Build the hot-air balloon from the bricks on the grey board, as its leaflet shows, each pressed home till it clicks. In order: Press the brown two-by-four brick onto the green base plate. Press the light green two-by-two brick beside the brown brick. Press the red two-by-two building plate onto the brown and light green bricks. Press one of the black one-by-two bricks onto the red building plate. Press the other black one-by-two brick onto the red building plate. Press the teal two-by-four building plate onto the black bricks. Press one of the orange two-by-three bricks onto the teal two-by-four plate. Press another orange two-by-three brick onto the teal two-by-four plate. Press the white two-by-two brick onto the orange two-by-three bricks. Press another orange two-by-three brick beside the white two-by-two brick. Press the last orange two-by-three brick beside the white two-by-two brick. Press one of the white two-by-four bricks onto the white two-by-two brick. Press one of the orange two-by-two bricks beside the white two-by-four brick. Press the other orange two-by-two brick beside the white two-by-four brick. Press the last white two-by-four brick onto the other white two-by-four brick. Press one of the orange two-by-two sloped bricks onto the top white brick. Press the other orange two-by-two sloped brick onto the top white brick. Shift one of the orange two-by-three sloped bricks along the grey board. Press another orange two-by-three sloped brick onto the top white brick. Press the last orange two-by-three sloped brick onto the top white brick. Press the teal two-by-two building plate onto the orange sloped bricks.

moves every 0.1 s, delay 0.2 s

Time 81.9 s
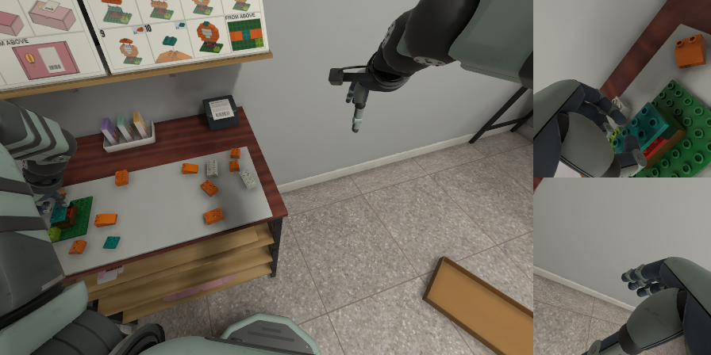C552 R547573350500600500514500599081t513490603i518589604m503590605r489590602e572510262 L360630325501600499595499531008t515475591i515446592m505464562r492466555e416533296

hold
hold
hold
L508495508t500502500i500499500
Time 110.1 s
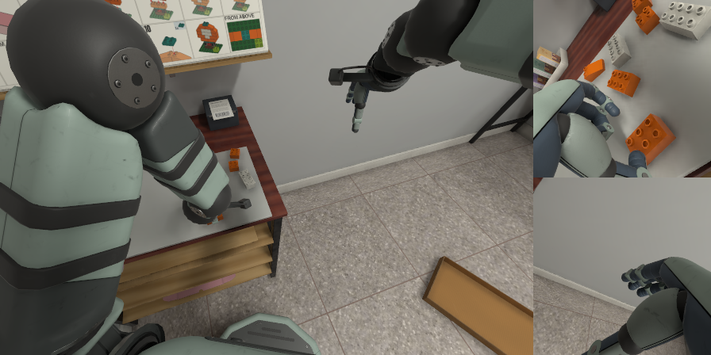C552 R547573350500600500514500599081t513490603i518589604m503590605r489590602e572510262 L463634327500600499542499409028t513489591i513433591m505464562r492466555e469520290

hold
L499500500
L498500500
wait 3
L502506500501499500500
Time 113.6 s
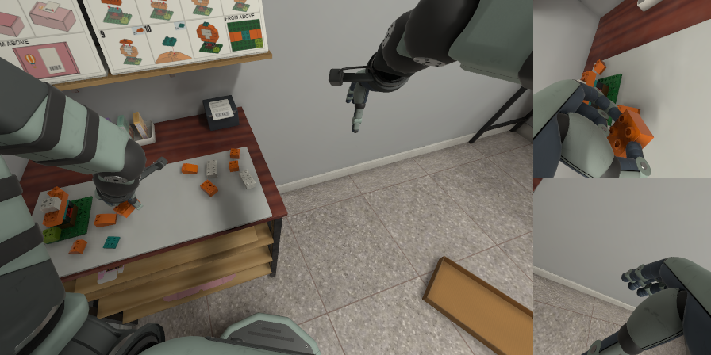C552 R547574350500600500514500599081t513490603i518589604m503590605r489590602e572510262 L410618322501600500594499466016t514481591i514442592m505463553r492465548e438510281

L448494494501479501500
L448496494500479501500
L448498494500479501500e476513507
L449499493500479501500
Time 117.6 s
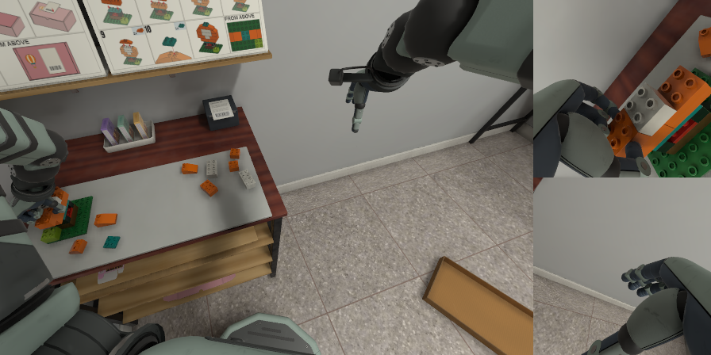C552 R547574350500600500514500599081t513490603i518589604m503590605r489590602e572510263 L362627318500600501595499532016t514481590i514441591m505463553r491464547e414528290

Lt500501500i500500501
L501498498i500499500
L501497498t500502500i500499500
L501494499i500499500
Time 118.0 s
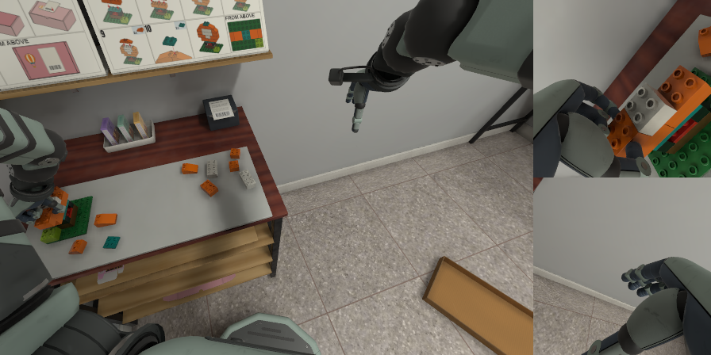C552 R547573350500600500514500599081t513490603i518589604m503590605r489590602e572510262 L362627317501600500595499531018t514482591i514441592m505463553r491464547e414527289

L503483500500501500500t499503500i499497500
L507473501500505500500t497507500i499492499m500501503r500501502
L517469505500513500500t498506500m500500505r501502505
L528469509500522500500t500503500m500500505r501502507
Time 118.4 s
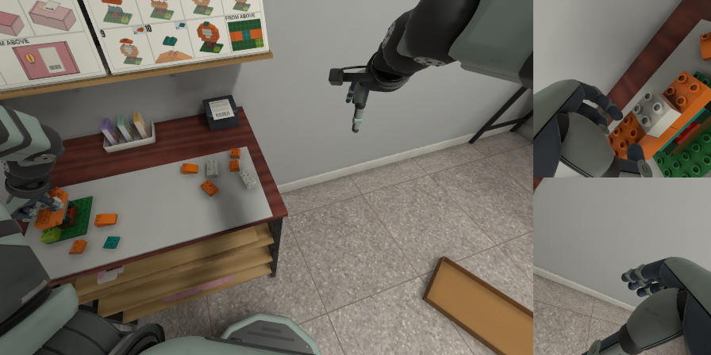C552 R547573350501600500514500599081t513490603i518589604m503590605r489590602e573510262 L364621318501600500596499529023t513486591i513437592m505463554r491464547e417523286

L534473511501527500500i500499500m500500505
L535479512500528500500t501500500m500500504r500500504
L534485512500528500500m500500503
L534490512500528500500m500500502
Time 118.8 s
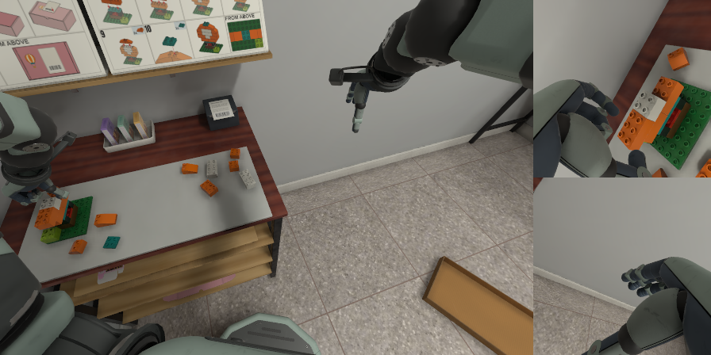C552 R547573350500600500514500599081t513490603i518589604m503590605r489590602e572510262 L376610323501600500600499493028t513489591i513432591m505463560r492466554e424512278

L535494513500529499500r500500501
L535498512500529499500
L535502512501528499500
L535505512501528500500
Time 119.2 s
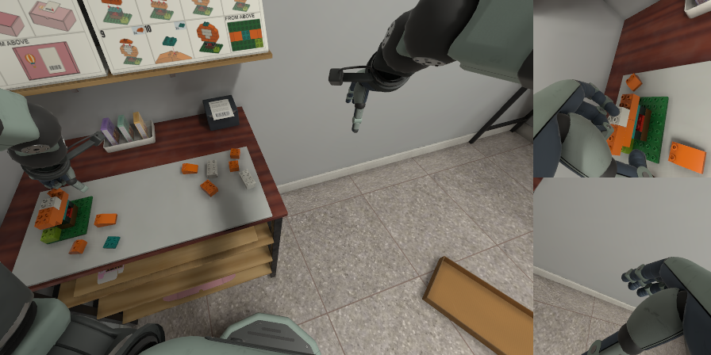C552 R547573350500600500514500599081t513490603i518589604m503590605r489590602e572510262 L391607328501600500588499452028t513489591i513433591m505463562r492466555e427508271

L535508512500528500500
L535510512500528499500
L535513512500528499500
L535515512500528499500e485510508
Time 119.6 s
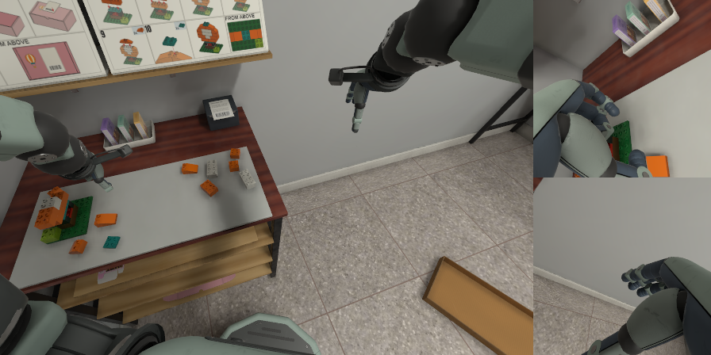C552 R547573350500600500514500599081t513490603i518589604m503590605r489590602e572510262 L405610334501600500561499421028t513489591i513433591m505463562r492466555e425508270

L535516511500528500500e484512511
L535516512501529500500e485514514
L535517512501529500500
L535517512500528499500
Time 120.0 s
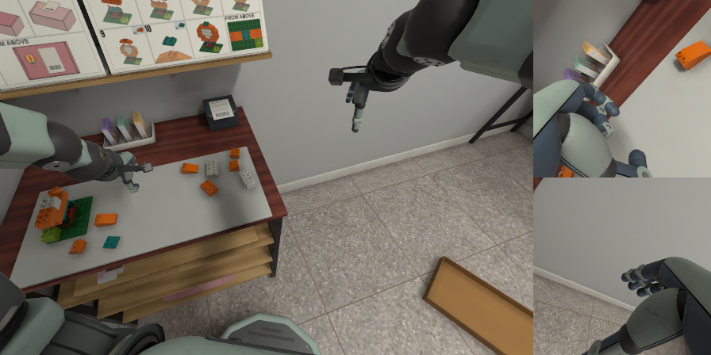C552 R547573350500600500514500599081t513490603i518589604m503590605r489590602e572510262 L420617340501600500524500403028t513489591i513433591m505463562r492466555e419512274

L535516512500528499500
L535516512500529499500
L535516511500529500500
L535516511501528500500
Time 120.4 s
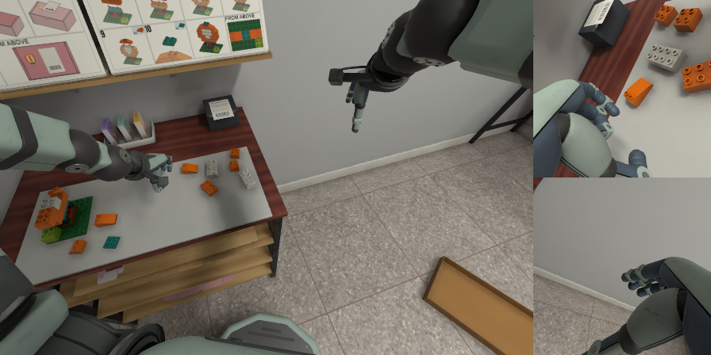C552 R547573350500600500514500599081t513490603i518589604m503590605r489590602e572510262 L435625345501600499482500402028t513489591i513433591m505463562r492466555e416519282

L535516512501528499500
L534515511500527499500
L528512509500523500500
L520509506501516500500
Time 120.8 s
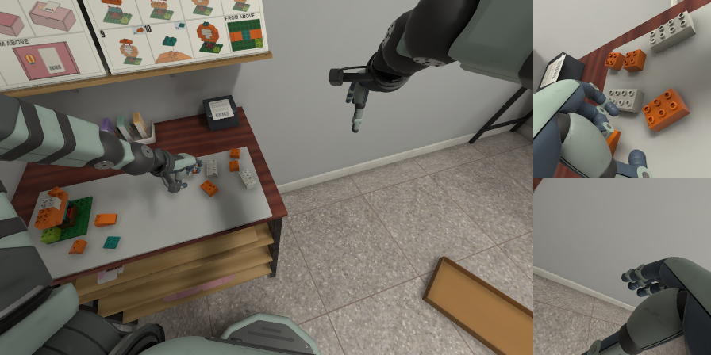C552 R547573350500600500514500599081t513490603i518589604m503590605r489590602e572510262 L450632350501600500444500417028t513489591i513433591m505463562r492466555e418527292

L511504502501509499500
L504500500
L501499499500500500500
hold
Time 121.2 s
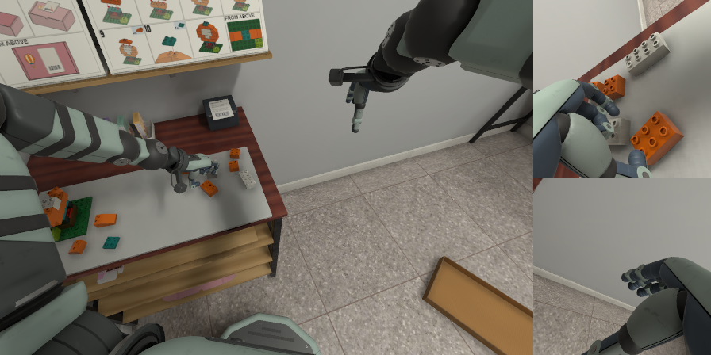C552 R547573350500600500514500599081t513490603i518589604m503590605r489590602e572510262 L455634352501600500431501427028t513489591i513433591m505463562r492466555e420531296

hold
L500499499
hold
L499499499
hold
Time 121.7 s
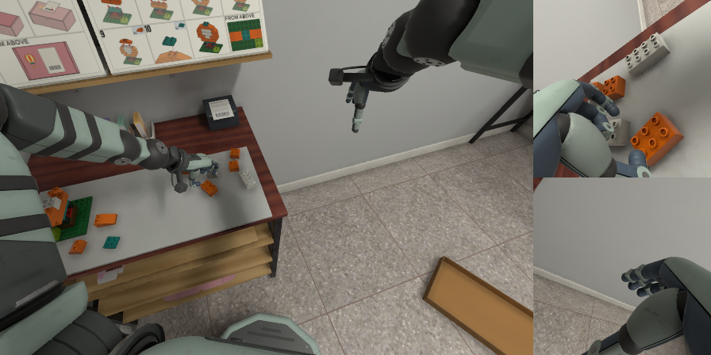C552 R547573350500600500514500599081t513490603i518589604m503590605r489590602e572510262 L455634352501600500432501427028t513489591i513433591m505463562r492466555e420531296

hold
L500499499
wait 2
L499505498
L498512498500499501500t500498500i500502500
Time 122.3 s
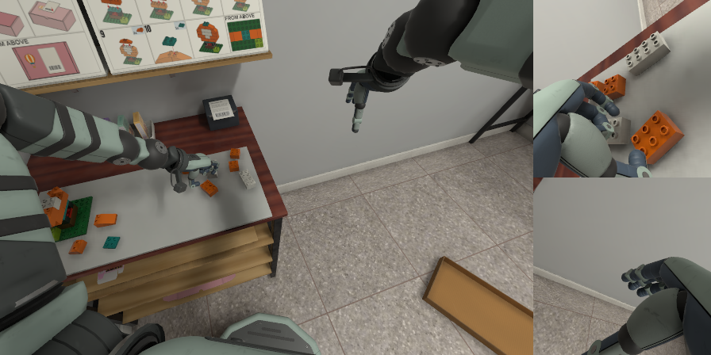C552 R547573350500600500514500599081t513490603i518589604m503590605r489590602e572510262 L455634352501600500432501427028t513489591i513433591m505463562r492466555e420531296

L499517499
L500517499t500495499i500505499m500500498r500500498
L500513498t500498500i500502500m500500501r499500500
L500509498t501495500i501505501m500500501r500500501
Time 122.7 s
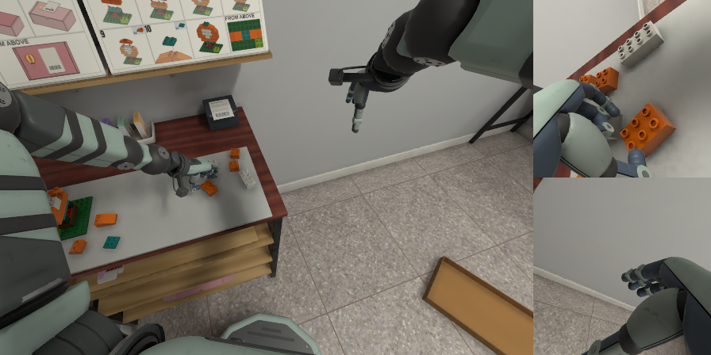C552 R547573350500600500514500599081t513490603i518589604m503590605r489590602e572510262 L454641352500600500433500426025t513487591i513435591m505463562r492466555e420535299

L501504499t501493500i500504501r500500501
Lt501492500i500505500
Lt501496500i501505500
Lt500503500i501503499
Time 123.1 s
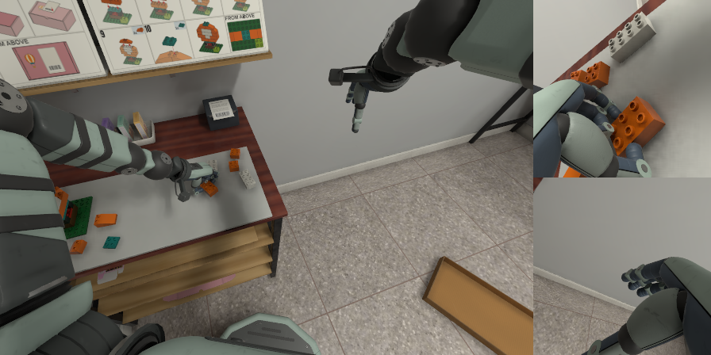C552 R547573350500600500514500599081t513490603i518589604m503590605r489590602e572510262 L454643352500600500433500426017t514481591i514439592m505463563r492466556e420537300

Lt500500499i501506498m500500498r500500498
Lt500494498i501509496m500500497
Lt500492497r500500497
Lt501489497i502510497m500500497
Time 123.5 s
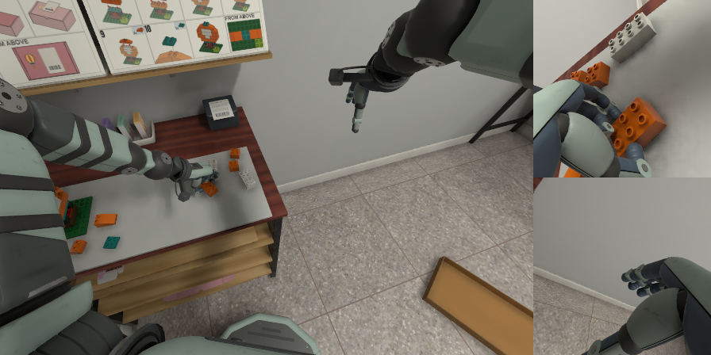C552 R547573350500600500514500599081t513490603i518589604m503590605r489590602e572510262 L454643352500600500433500426017t514482591i514442591m505463561r492466554e420537300

L499498499500499500500t501488496i502512496m500500497r500500498
L491494497500492500500t501487496i502513495r500500498
L481488495500484500500t501487495i502514494m500500497r500500498
L471482493501477500500r500500498
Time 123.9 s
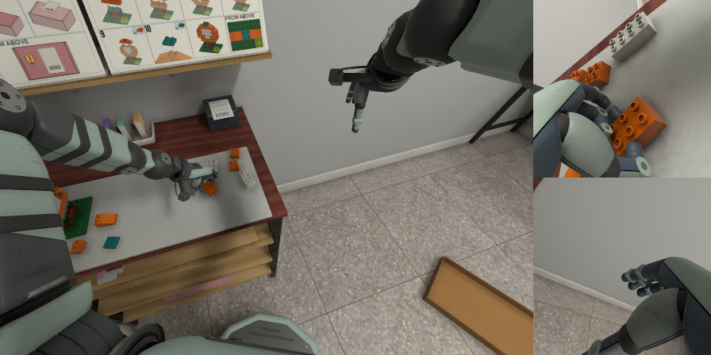C552 R547574350500600500514500599081t513490603i518589604m503590605r489590602e572510262 L452643352500600500436500423016t514481591i514442592m505463558r492466552e420536299

L464478492501473501500m500500498r500500498
L462477492500471501500m500500498r500499498
L461477492500470500500
L462477492500469500500
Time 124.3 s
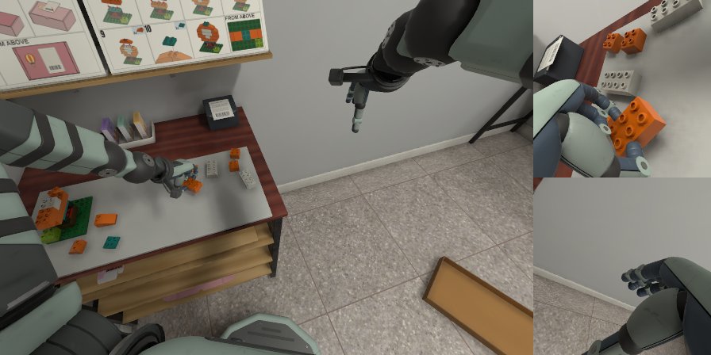C552 R547573350500600500514500599081t513490603i518589604m503590605r489590602e572510262 L438634349500600500469500405016t514481591i514442592m505463555r492466549e415527290

L462477492500469501500m500499498r500499498e502482481
L462479492500470501500
L462481491500470501500
L462482492500470501500
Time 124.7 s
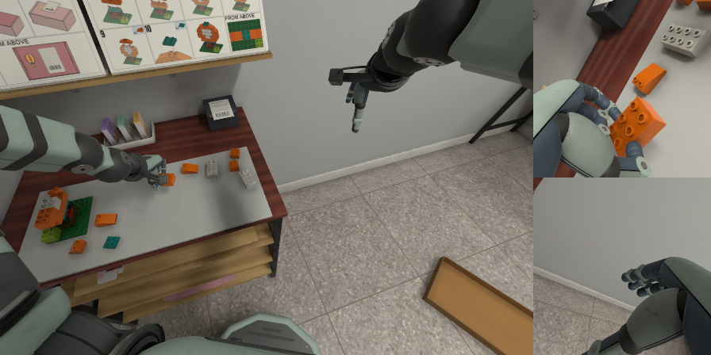C552 R547573350500600500514500599081t513490603i518589604m503590605r489590602e572510262 L422625346500600500513500401016t514481591i514442592m505462553r492465547e415520281

L462484492500470500500
L462487492500470500500
L462488492500470501500
L462490492500470501500
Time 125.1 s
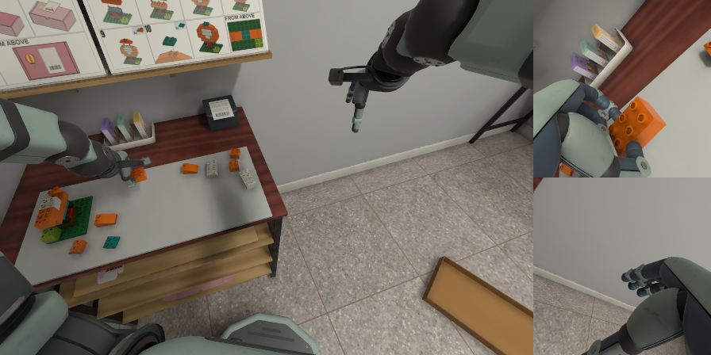C552 R547573350500600500514500599081t513490603i518589604m503590605r489590602e572510262 L405619343501600500555500416016t514481591i514442592m505462552r492464547e418515278

L462493492500469501500
L462495492500469501500
L463496491500470501500
L463497491500470500500
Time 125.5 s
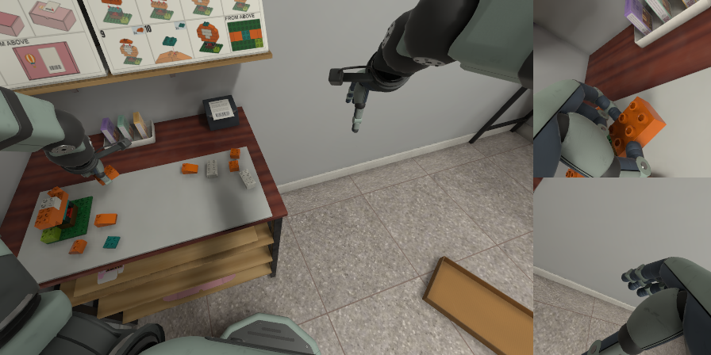C552 R547573350500600500514500599081t513490603i518589604m503590605r489590602e572510262 L389616340500600500586500449016t514481591i514442592m505462552r492464547e421516281

L462498491500470500500
L462499492500470501500
L462500492500470501500
L463503491500470501500
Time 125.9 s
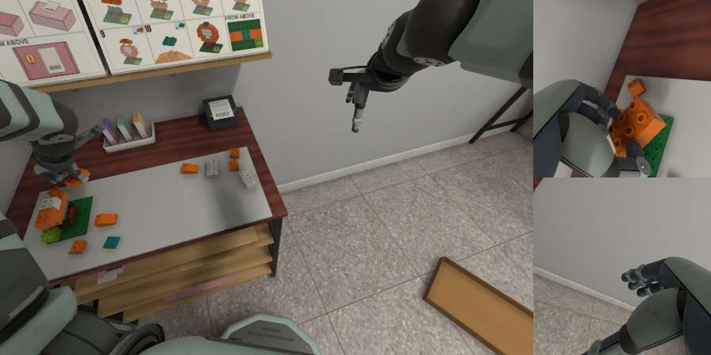C552 R547573350500600500514500599081t513490603i518589604m503590605r489590602e572510262 L372616337500600500600500491016t514481591i514442592m505462552r492464547e419521287

L465507492500472500500
L476515494501481500500
L488520496501490501500
L496514497500496501500
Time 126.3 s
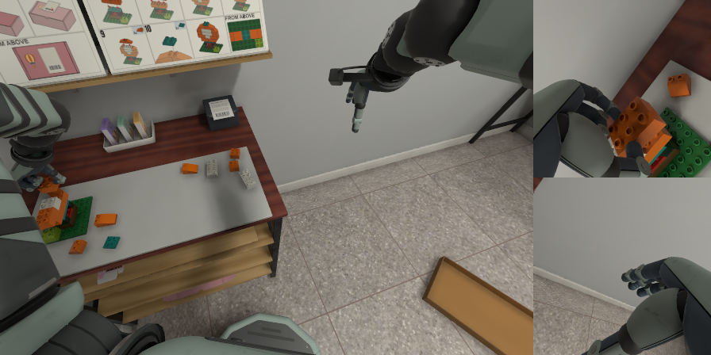C552 R547573350500600500514500599081t513490603i518589604m503590605r489590602e573510262 L358619334501600500596499529016t514481591i514442592m505462552r492464547e416532294

hold
hold
hold
L501499499
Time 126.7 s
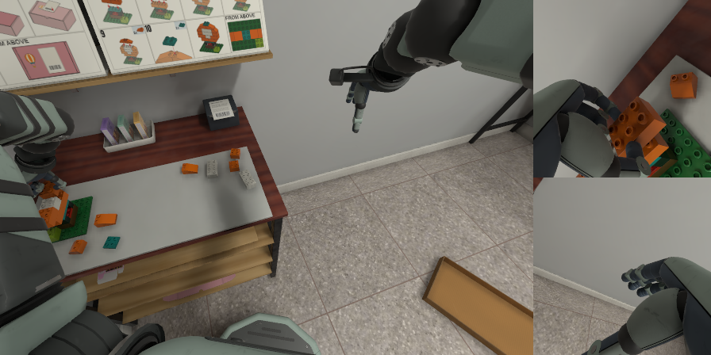C552 R547573350500600500514500599081t513490603i518589604m503590605r489590602e573510262 L357623333500600500595500532016t514481591i514442592m505462552r492464547e415535296

hold
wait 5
L502499499
hold
hold
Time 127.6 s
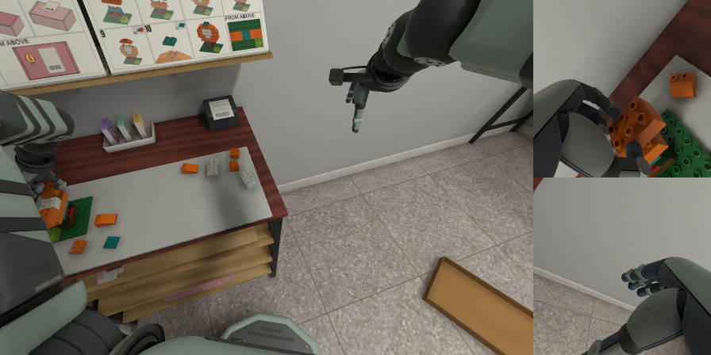C552 R547573350500600500514500599081t513490603i518589604m503590605r489590602e573510262 L357623333500600500595500532016t514481591i514442592m505462552r492464547e415535296

hold
L501500497501501500500
L502501496502501499500
L502502496502502499500
L502502497
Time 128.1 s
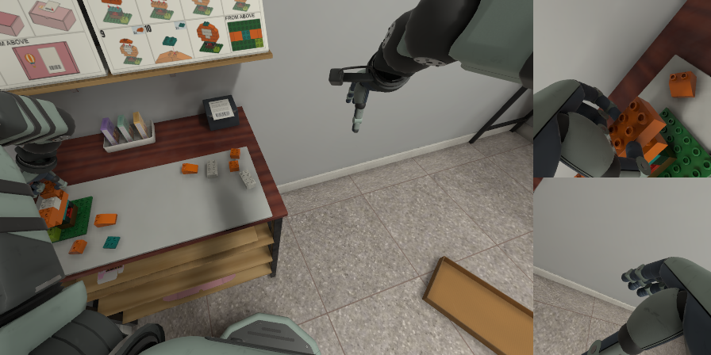C552 R547573350500600500514500599081t513490603i518589604m503590605r489590602e572510262 L357624333500600501595500531016t514481591i514442592m505462552r492464547e414534295

L501501497501501500500
L501501498
L501503498
L501504499
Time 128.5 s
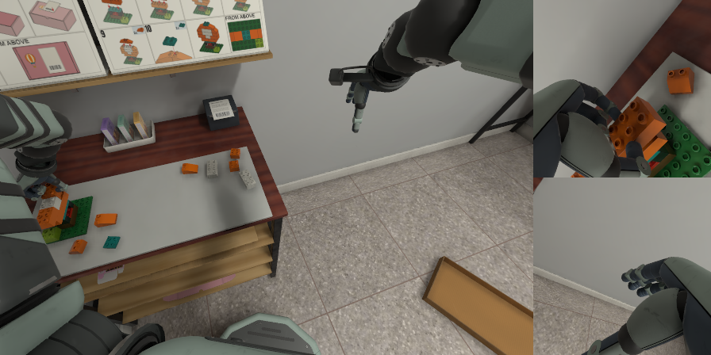C552 R547573350500600500514500599081t513490603i518589604m503590605r489590602e572510262 L357625332501600503595498530016t514481591i514442592m505462552r492464547e413534294

L501505498
L501506498
L501508498
L501510498
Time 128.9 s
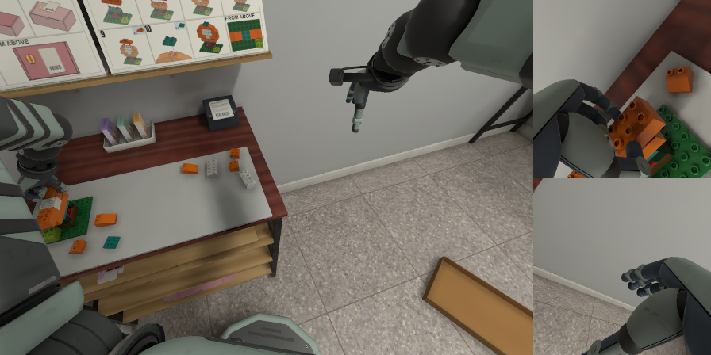C552 R547573350500600500514500599081t513490603i518589604m503590605r489590602e572510262 L357626333501600503596499530016t514481590i514442592m505462552r492464547e412535295

hold
hold
hold
L501502499t499493498i501508498
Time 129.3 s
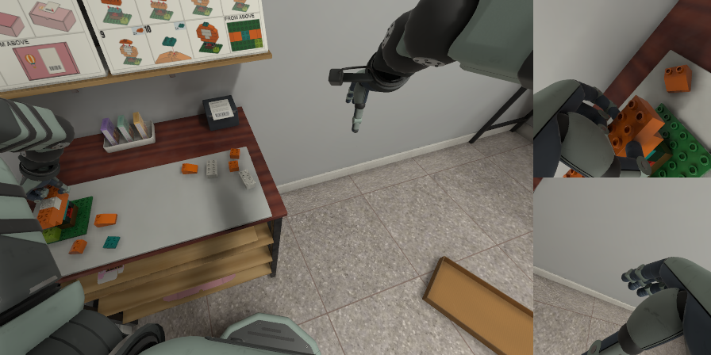C552 R547574350500600500514500599081t513490603i518589604m503590605r489590602e572510263 L357627333500600503596499530017t515481590i514441591m505462552r492464547e412535295

L501499499t500500501i500501500
L501498499t500501500i500499500
hold
L501497499t500502500i500499500
L501494499t500502500i500499500
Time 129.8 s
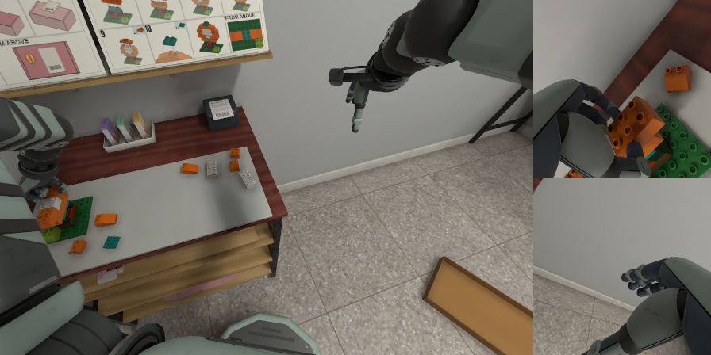C552 R547573350500600500514500599081t513490603i518589604m503590605r489590602e572510262 L358626332501600503595498530018t514482591i514440592m505462552r492464547e413535295

L502483499t499506500i499495500
L506473501t497506500i499492500m500501504r500501504
L520471506500501500500t498504500i499494500m500500505r500501505
L535476512t500502500m500500505r500500506
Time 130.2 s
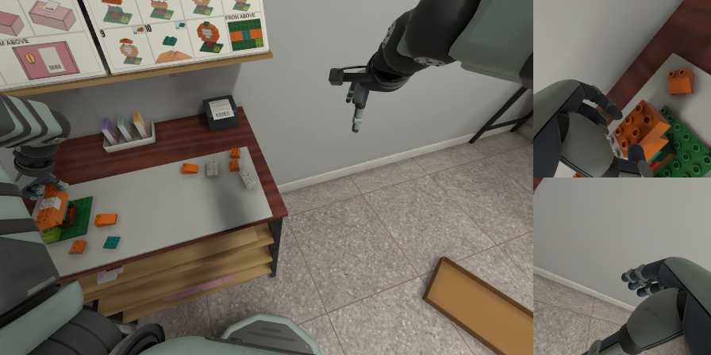C552 R547573350500600500514500599081t513490603i518589604m503590605r489590602e573510262 L359621333501600503595498530025t513487591i513436592m505462553r492465547e414531293

L545490516499502500500m500500505r500501505
L549503518m500500504
L550511518500502500500m500501504r500501502
L549511517500502500500r500500501
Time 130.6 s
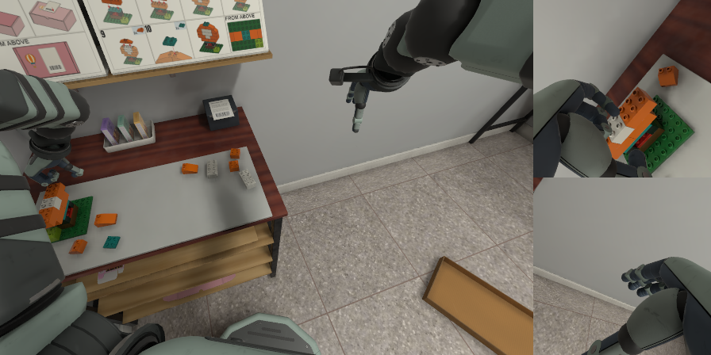C552 R547573350500600500514500599081t513490603i518589604m503590605r489590602e572510262 L375616339501600502596498527028t513489591i513433592m505463560r492466554e424527295

L549510517500502500500
L550510517500502500500
L550511517499502500500
L550511518
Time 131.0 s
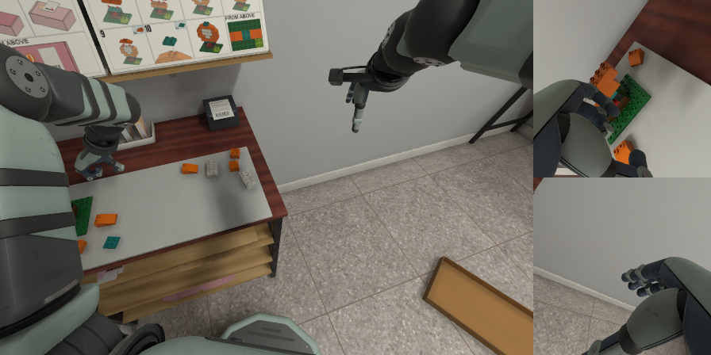C552 R547573350500600500514500599081t513490603i518589604m503590605r489590602e572510262 L396620347501600502597499525028t513489591i513433592m505464562r492466555e435530301

L549511518500502500500
L549510517500502500500
L549510517500502500500
L550511517500502500500
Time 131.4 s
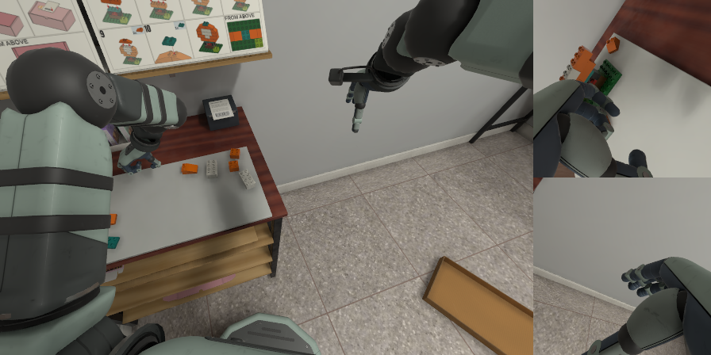C552 R547573350500600500514500599081t513490603i518589604m503590605r489590602e572510262 L417625355501600501598499522028t513489591i513433592m505464562r492466555e448536306

L549511518500502500500
L549511518500502500500
L548511518
L546511517500502499500
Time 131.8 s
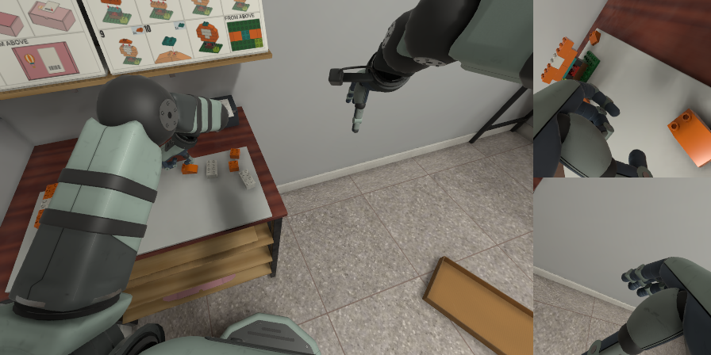C552 R547573350500600500514500599081t513490603i518589604m503590605r489590602e572510262 L438630363500600500598500519028t513489591i513433592m505464562r492466555e463547310

L539509513
L528506509500501500500
L514502504500501500500
L504500500
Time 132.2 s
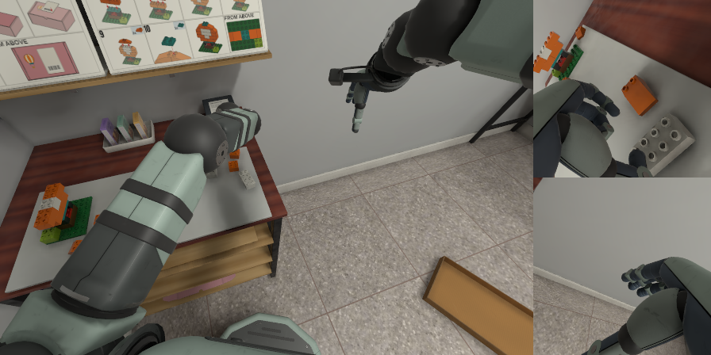C552 R547573349500600500514500599081t513490603i518589604m503590605r489590602e572510262 L454634370501600500598500517028t513489591i513433592m505464562r492466555e476561309

hold
hold
hold
hold
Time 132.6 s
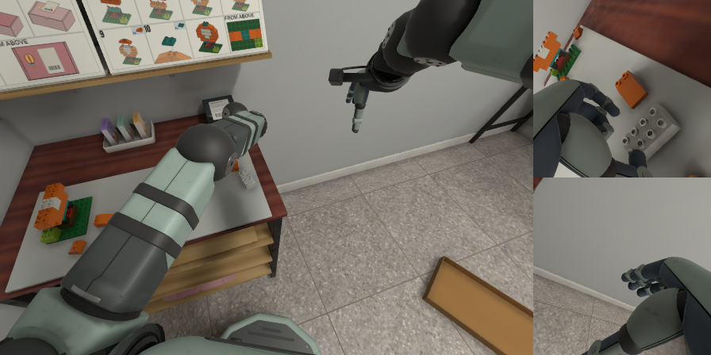C552 R547573349500600500514500599081t513490603i518589604m503590605r489590602e572510262 L456634370501600500599499517028t513489591i513433592m505464562r492466555e477563309

hold
hold
L497500498
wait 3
L498505498
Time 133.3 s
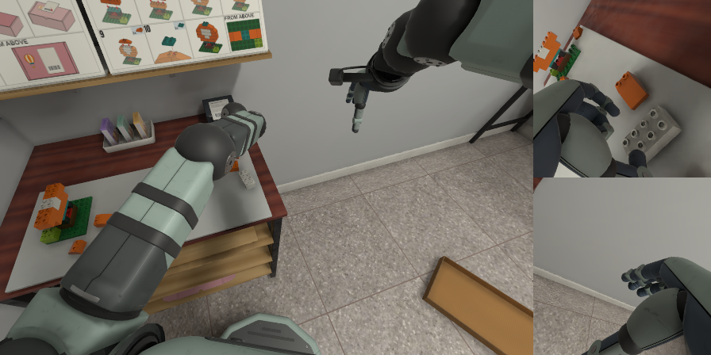C552 R547573349500600500514500599081t513490603i518589604m503590605r489590602e572510262 L455634370501600500599499517028t513489591i513433592m505464562r492466555e477562309

L497511498t500498500i500502500
L498516498500501501500i500502499
L498517498t500495499i501505498m500500498r500500498
L499514498t500498500i500503500m500500501r500500501
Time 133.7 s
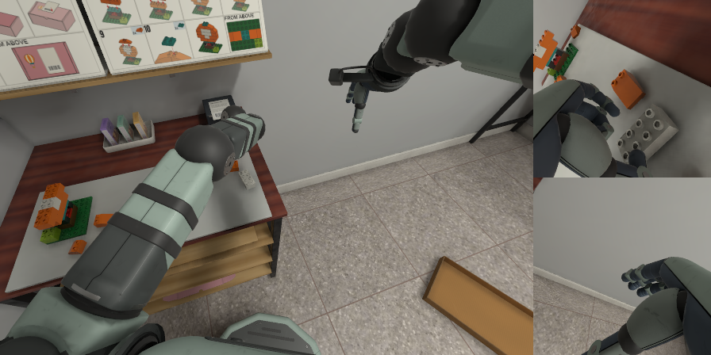C552 R547573349500600500514500599081t513490603i518589604m503590605r489590602e572510262 L455638370500600500599500516026t513488591i513434592m505464562r492466555e476565310

L499509498t501495500i501505501m500500501r500500501
L500504498t501493500i500504501
Lt501492500i500505500
Lt500496500i500505500
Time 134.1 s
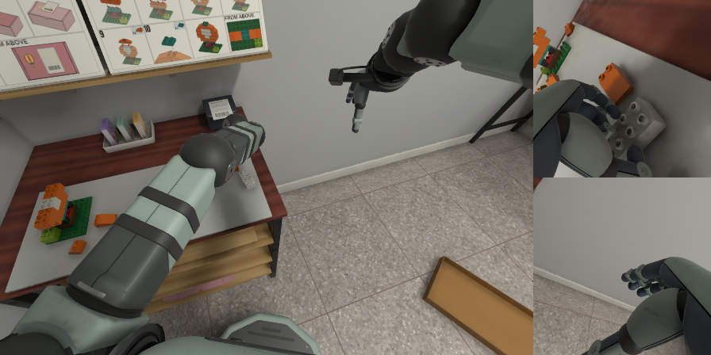C552 R547573349500600500514500599081t513490603i518589604m503590605r489590602e572510262 L454643370500600500599500516019t514483590i514439592m505464563r492466556e476568310

L499499498t499503500i500503499
Lt500499499i501506498m500500498r500500498
Lt501494498i502509496m500500497
Lr500500497
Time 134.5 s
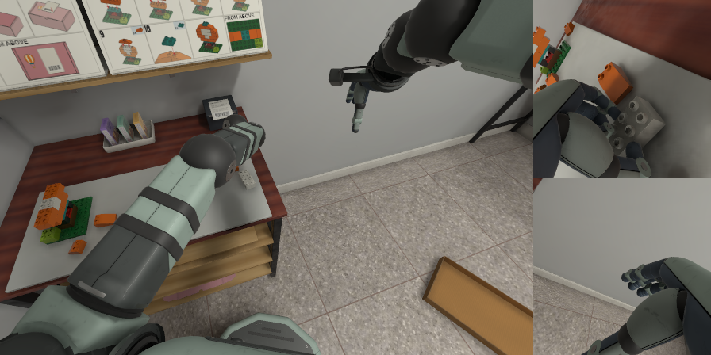C552 R547573349500600500514500599081t513490603i518589604m503590605r489590602e572510262 L454643370500600500599500516017t513483591i514441591m505464562r492466555e476568310

Lt501489497i502510497m500500497
L499497498t501488496i502512496m500500497r500500498
L497486497501499500500t501487495i502513495r500500498
L491476495t501486495i502514494m500500497r500500498
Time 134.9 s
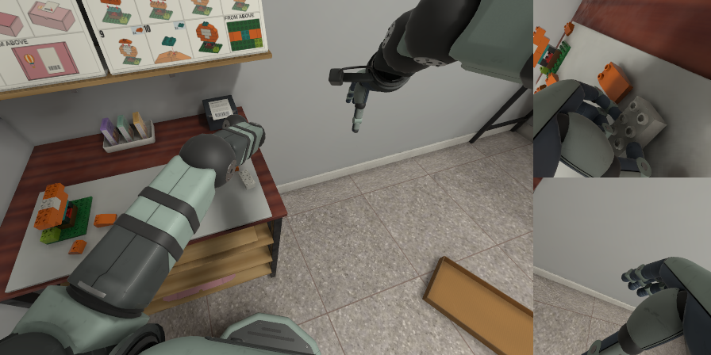C552 R547573349500600500514500599081t513490603i518589604m503590605r489590602e572510262 L454643370500600500599500516016t514481591i515442592m505463558r492466552e476568310

L477473488501499500500r500500498
L463476481500498500500m500500497r500500498
L455482477
L452487476500498500500m500500498r500499498
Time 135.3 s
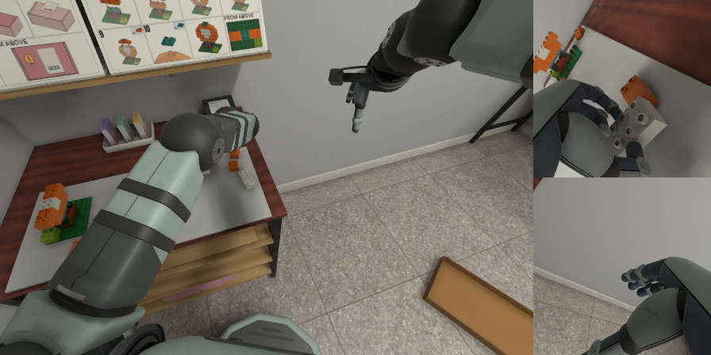C552 R547573349500600500514500599081t513490603i518589604m503590605r489590602e572510262 L445633366500600501598500518016t514481591i515442592m505463555r492466550e469553310

L452489476500498500500
L453490476499498500500
L453489475499497500500m500499499r500499499
L452489476500497500500
